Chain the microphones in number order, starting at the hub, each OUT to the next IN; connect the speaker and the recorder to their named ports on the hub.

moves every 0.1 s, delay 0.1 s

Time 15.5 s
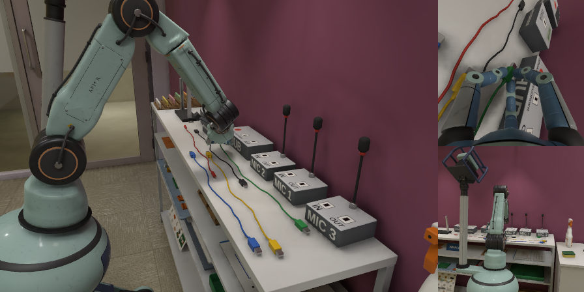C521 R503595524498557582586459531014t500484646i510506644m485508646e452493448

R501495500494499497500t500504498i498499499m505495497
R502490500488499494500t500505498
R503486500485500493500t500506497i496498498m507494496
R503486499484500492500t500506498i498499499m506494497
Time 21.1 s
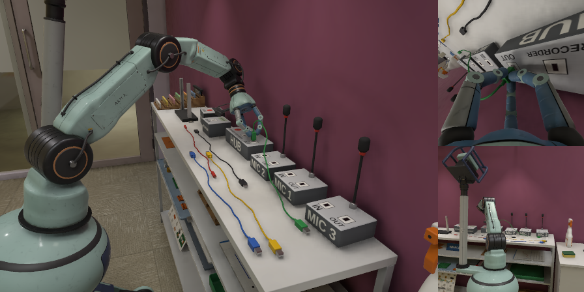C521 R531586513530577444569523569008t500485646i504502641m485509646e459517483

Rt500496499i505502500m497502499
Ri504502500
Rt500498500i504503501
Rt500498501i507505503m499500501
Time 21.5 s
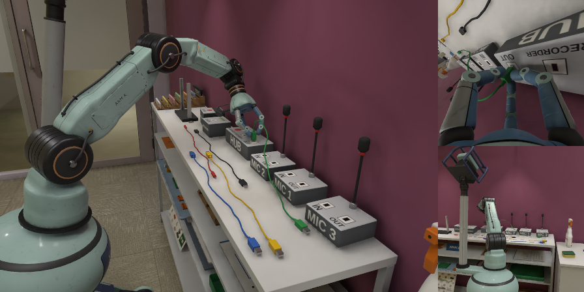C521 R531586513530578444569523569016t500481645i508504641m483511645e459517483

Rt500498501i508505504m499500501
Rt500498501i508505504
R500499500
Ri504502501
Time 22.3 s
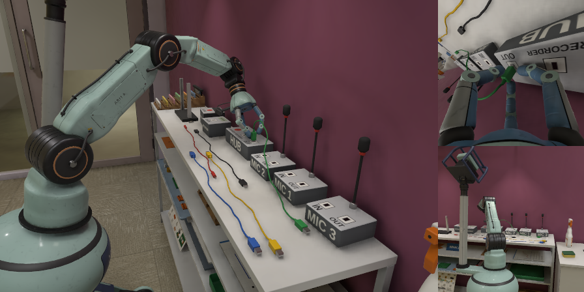C521 R531585513529581448566523572027t500478647i519511646m481511646e459516482

R501495497510491509500
R502495497510490509500
R502495497510490509500
R501495497510491510500
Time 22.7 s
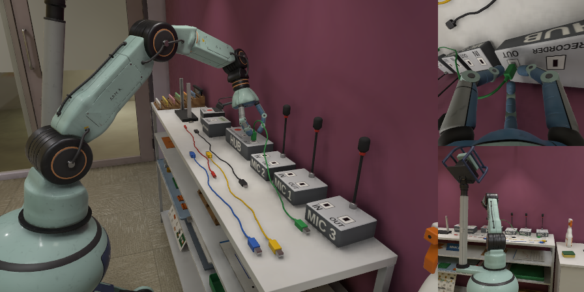C521 R532583512524590464551519584027t500478647i519511646m481511646e458509475

R502495497510491510500
R502495497510490509500
R502495497511490509500
R502495497510490509500
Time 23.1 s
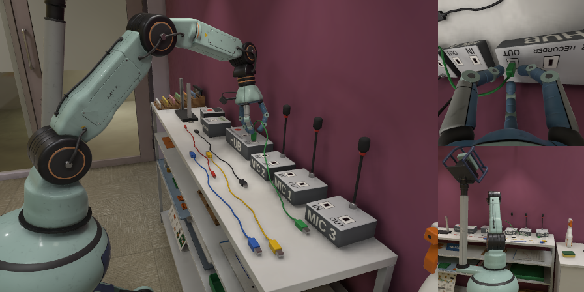C521 R532581512515597482536512592027t500478647i519511646m481511646e458505468

R502495497510490509500
R502496498509492508500
R501497498507494507500
R501499498504496504500
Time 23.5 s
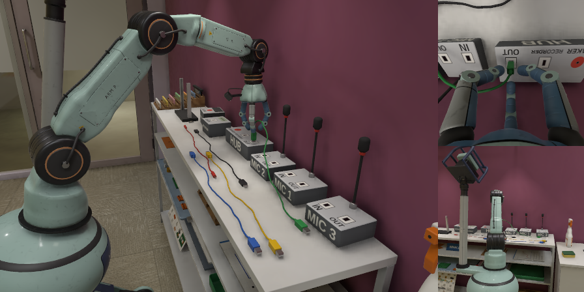C521 R532580511504600497523502597027t500478647i519511646m481511646e460504464

hold
R500500500
hold
hold
hold
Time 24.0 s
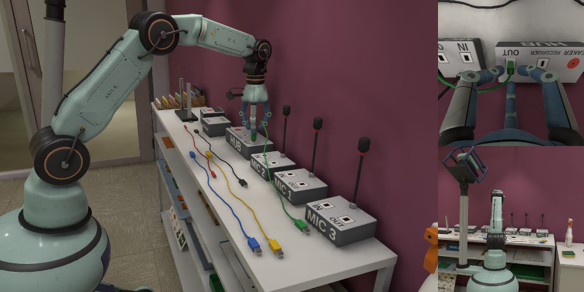C521 R532579511502600499520500598027t500478647i519511646m481511646e461504463

Rt500505500i496498500m504498500
R500501500
Rt500505500i496498500m504498500
Rt500505500i496498500m504498500
Rt500505500i496498500m504498500
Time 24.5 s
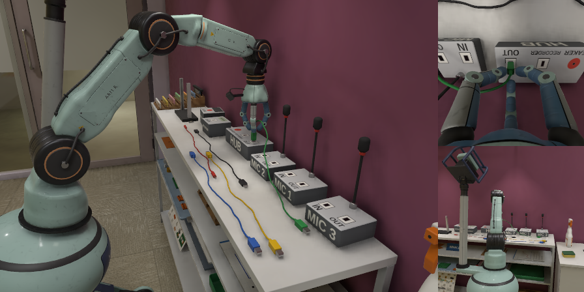C521 R532580511502600499520500598018t500484647i515509646m485509646e461504463

Rt500505500i496497500m504498500
Rt500505500i496497500m504497500
Rt500505500i496497500m504497500
R500500499t500505500i495498500m504497500
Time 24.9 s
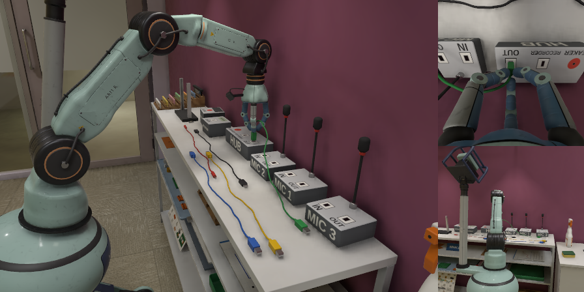C521 R532580511502600499520500598007t500490647i510506647m489506647e461504463

R500501499t500505500i495498500m505497500
R500505500t500506500i499500500m505498500
R500510500t500505497i493496496m506497497
R500514500t500513493i483489490m516491490
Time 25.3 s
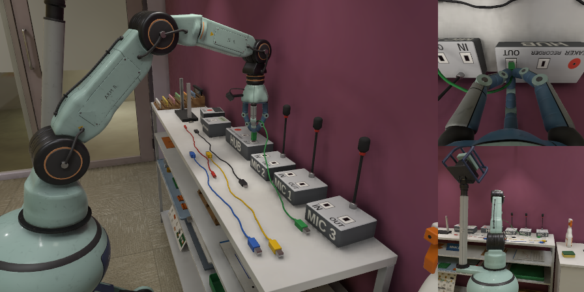C521 R532580511502600500520500598002t500494648i509506648m491505648e461504463

R500517500t500520487i475485482m524486482
R500517500t500522486i473484480m526485480
R500520501i474485481
R500520502499500502500
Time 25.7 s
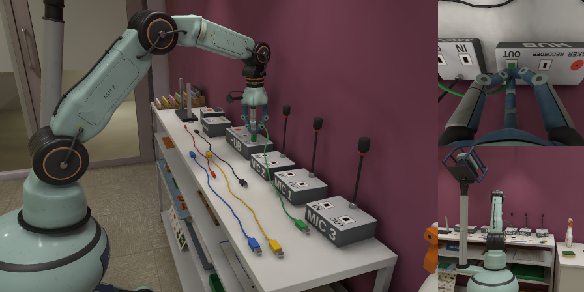C521 R532582510503600500520499598001t500493648i508504647m492504647e461504462

hold
hold
R500515501t500526483i470484477m530484476
R500510501t500530479i466481471m534482470
R500505501t500520486i475487481m525487480
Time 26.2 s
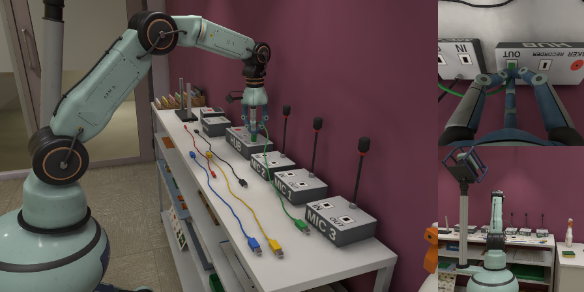C521 R532582510503600500520499598001t500492648i508504646m492504647e461504463

R500501501t500501495i495498494m505498494
R501499502t500486499i510507500m490507500
Rt500484500i513509501m487510501
R500497500t500484501i514510502m486510502
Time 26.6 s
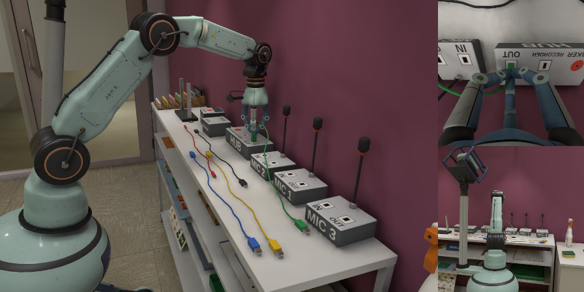C521 R533582511501600499520500598004t500489645i509504645m491504645e461505463

R498497500t500495500i506504501m494504501
R492490503t500501500i501501500m499500500
R484482508i498499500m502499500
R475473511499499499500
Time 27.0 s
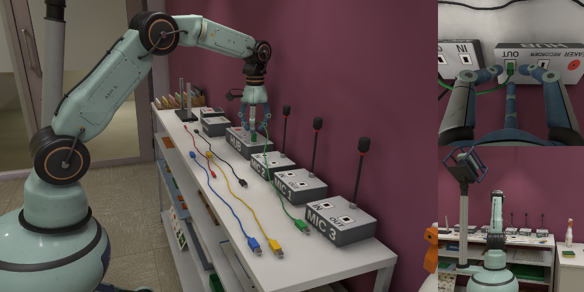C521 R531580511501600499520500598031t500476646i521512646m480512647e460503463

R470468509499498498500
R474473489497493496500
R482481466494488493500
R489488452492486492500
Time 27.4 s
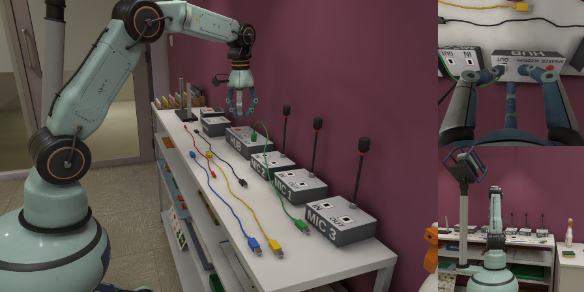C521 R520568512505600497515502599028t500478646i519511646m481511647e450495459

R494493448491486492500
R499497447491486493500
R502498447490486493500
R506498448489487493500
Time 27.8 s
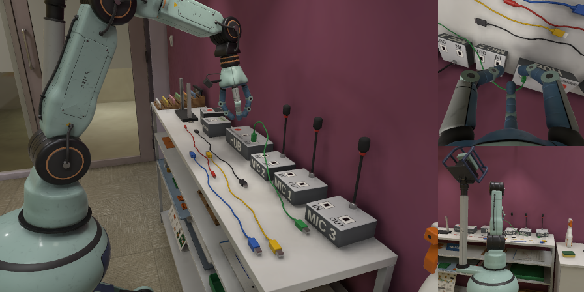C521 R517564490519597488495513599028t500478646i519511646m481511647e438486447

R509499448489487493500
R512500448489487493500
R515500449488487493500
R517500450487488494500
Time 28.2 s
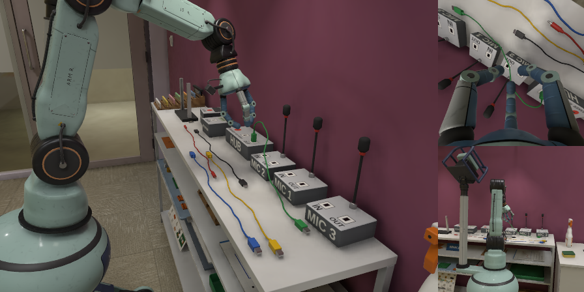C521 R521563467532592478478530593028t500478646i519511646m481511647e429482439

R517501450487488494500
R516501450487488494500
R516500449487488494500
R517501449486489495500
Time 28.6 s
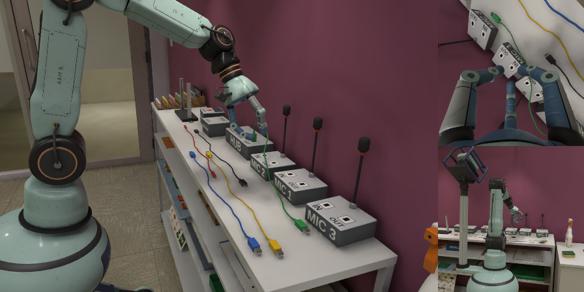C521 R528563445545584469464549580028t500478646i519511646m481511647e424480436

R517502449485489495500
R517507450485490495500
R515512454486491495500
R510518467488492497500
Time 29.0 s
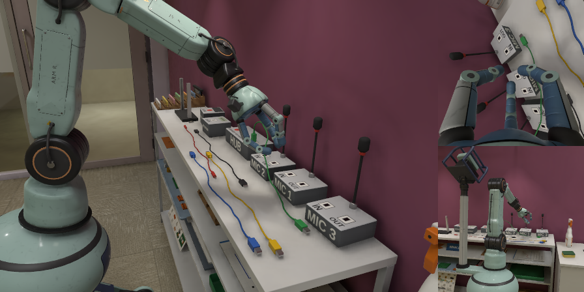C521 R535564423556573461456566561028t500478646i519511646m481511647e423480435

R504522482490494498500
R502524489491496498500
R501526491492496497500
R499535495491495498500
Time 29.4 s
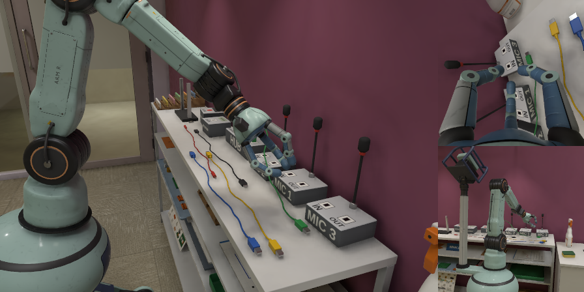C521 R538573412563564456453576545028t500478646i519511646m481511647e428481436

R496542501490495498500
R497536504
R498523503498498499500
R499512501
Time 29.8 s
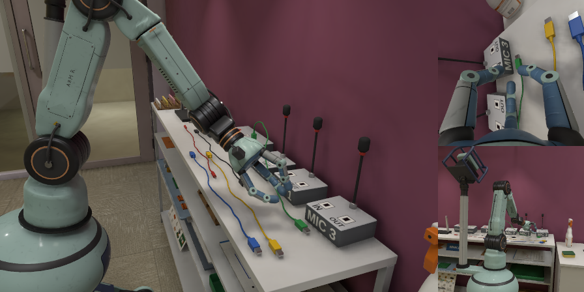C521 R537588412567557453453582533028t500478646i519511646m481511647e440485437

R499506500500500500500
hold
hold
hold
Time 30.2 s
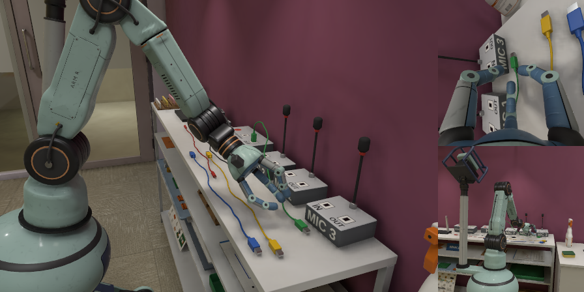C521 R536592412568557453453582532028t500478646i519511646m481511647e443487438

R509504495
R518509490501499500500
R521512488
R519513488500499500500
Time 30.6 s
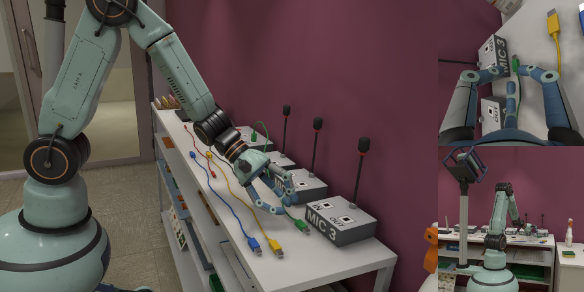C521 R541594409568557454453582533028t500478646i519511646m481511647e446488437

R514512492
R509512495
R506512496
R505511497
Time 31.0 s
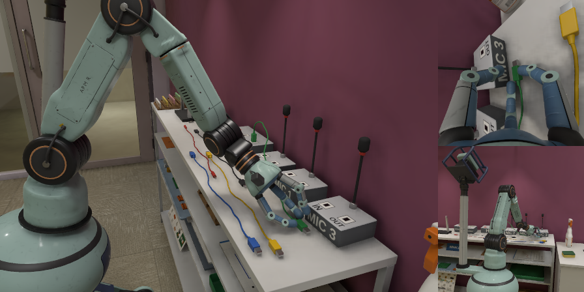C521 R547600406568557454453582532028t500478646i519511646m481511647e454492436

R502507498
hold
R500502500
Rt500506500i496498500m505498500
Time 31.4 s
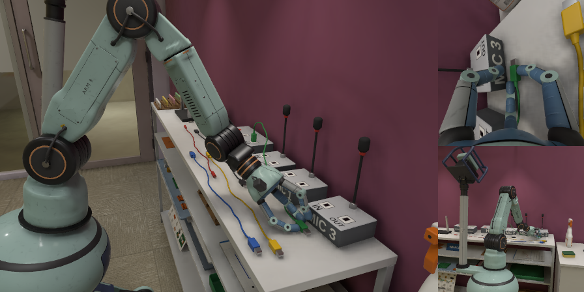C521 R548602405568557454453582532026t500478646i518510646m481510646e457494436

Rt500503500i499501500m502500500
Rt500504498i495499498m506498498
Rt500504497i492497496m508497496
Rt500505497i490496496m509496495
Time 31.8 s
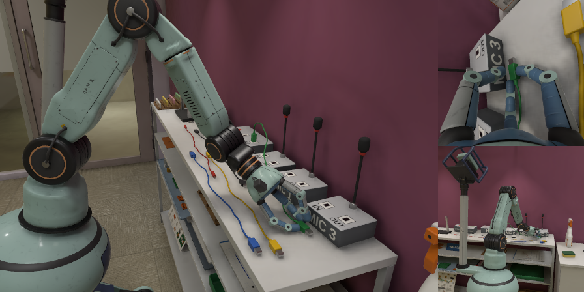C521 R548602405568557454453582532019t500482645i516508645m484508646e457494436

Rt500505498i491496496m509496496
R500500500
hold
hold
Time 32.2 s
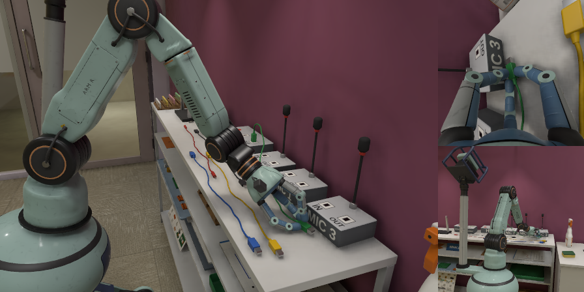C521 R548603405568557454453582532012t500488643i515505644m486505645e457494436

hold
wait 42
R500501500
hold
R500501500
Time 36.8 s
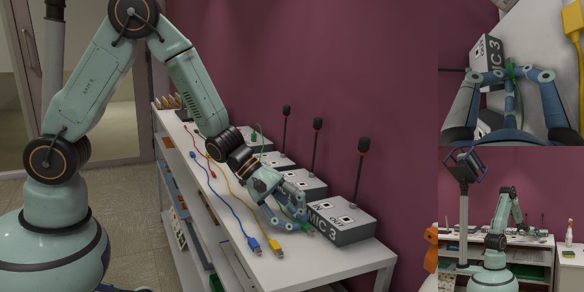C521 R548603405568557454453582532012t500488643i515505644m486505645e458494436

hold
hold
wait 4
R500496500
R500491500
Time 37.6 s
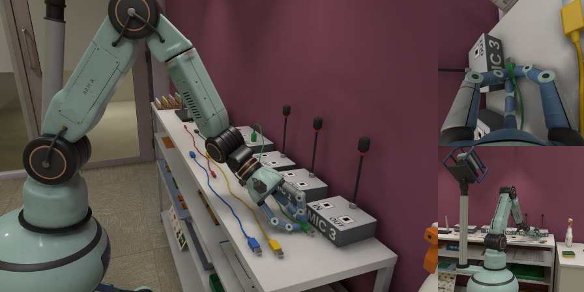C521 R548603405568557454453582532012t500488643i515505644m486505645e458495436

R498488499
R496486499
R496486499
R496488498
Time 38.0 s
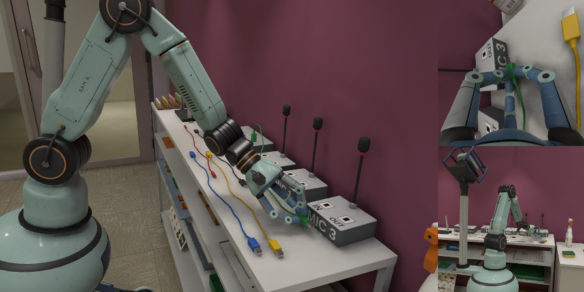C521 R547597405568557454453582532012t500488643i515505644m486505645e454492436

R498493499
hold
hold
hold
hold
